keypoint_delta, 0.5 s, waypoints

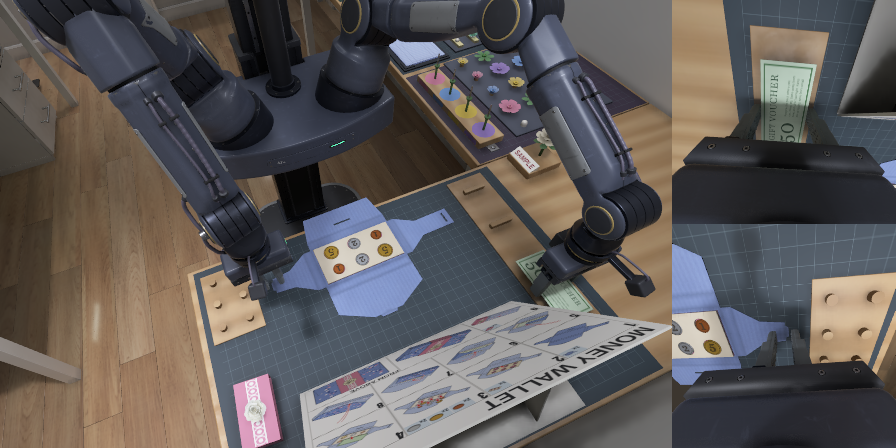R -168 665 327, 7 100 3, -92 8 -38, 20. L 363 669 309, 0 100 0, -93 0 -36, 66. Base. Camera 694, -5 82 56, 100 7 0

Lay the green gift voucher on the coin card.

R500507500499500500499500500 L500500500505500502496500498 B500500500
